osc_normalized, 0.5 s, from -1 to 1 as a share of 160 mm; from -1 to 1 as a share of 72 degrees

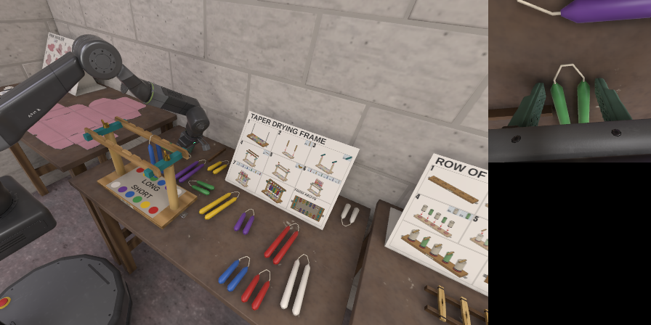R 692 -145 16, 0 42 -91, -100 1 0, 59. Base. Camera 82 -803 649, 69 39 -61, 54 -84 8

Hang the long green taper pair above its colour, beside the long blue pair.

[-0.001, -0.011, 0.083, -0.073, 0.000, -0.001, 0.19, 0.000, 0.000, 0.000]
